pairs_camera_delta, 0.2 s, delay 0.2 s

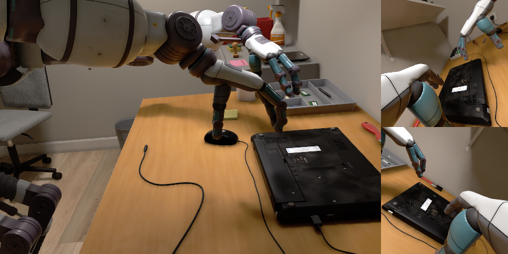R 126 -1 808, 18 91 38, 98 -16 -8, 113, tips 21 -9 153, 30 124 155, 6 125 155. L 233 -100 1011, 24 96 14, -44 -2 90, 119, tips 21 14 152, 30 -129 154, 6 -130 154. Camera 465, -9 -92 -39

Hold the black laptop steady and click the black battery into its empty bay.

R: position x=-11 y=-11 z=-5 rotation rx=+0.0 ry=-0.1 rz=+0.2 grip=+6 thumb thumb_x=+0 thumb_y=-5 thumb_z=-2 index index_x=+0 index_y=+5 index_z=-1 middle middle_x=+0 middle_y=+5 middle_z=+0 | L: position x=-5 y=-15 z=+0 rotation rx=+0.0 ry=+0.0 rz=+0.2 thumb thumb_x=+0 thumb_y=+0 thumb_z=+0 index index_x=+0 index_y=+0 index_z=+0 middle middle_x=+0 middle_y=+0 middle_z=+0
